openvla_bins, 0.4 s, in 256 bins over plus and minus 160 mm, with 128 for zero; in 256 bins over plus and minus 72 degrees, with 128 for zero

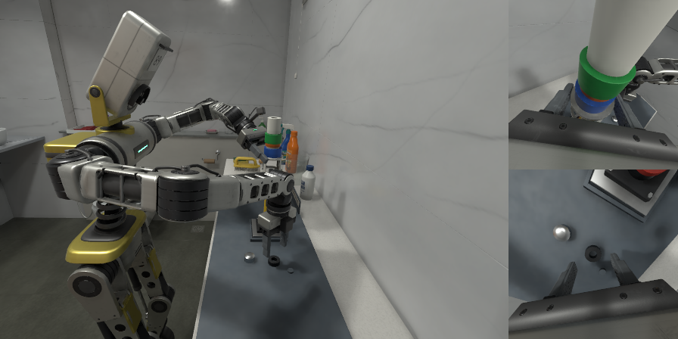R 62 229 726, -3 93 36, 74 -22 64, 62. L 60 -42 800, 62 69 -36, -67 24 -70, 71. Base. Camera 539, 4 -94 -35

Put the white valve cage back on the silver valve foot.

128 128 128 128 128 128 144 126 173 145 128 128 128 141 128 128 128
